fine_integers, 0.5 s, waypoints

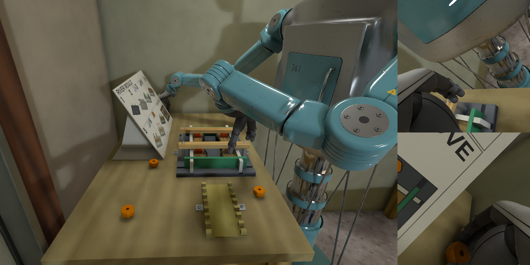R 451 -676 22, -10 -15 -98, 85 -53 0, 28, tips 15 25 124, 21 69 126, 4 68 125. L 327 20 143, 0 0 -100, 86 51 0, 96, tips 15 9 124, 22 -103 125, 4 -103 126. Base. Camera 619 518 431, -28 -87 -41, -95 30 2
45144,-67563,2165,26716,14717,-2423,2825,1537,2531,12423,2116,6907,12581,395,6805,12515,32674,1983,14298,-15602,-27205,2,9600,1510,947,12387,2152,-10283,12486,429,-10337,12551,0,0,0

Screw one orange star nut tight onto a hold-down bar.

45133,-67570,2947,26716,14711,-2292,1325,1642,3836,12121,2047,6009,12351,392,6409,12416,32626,2048,14279,-15572,-27114,-60,9600,1533,882,12427,2157,-10262,12492,427,-10331,12556,-71,18,0
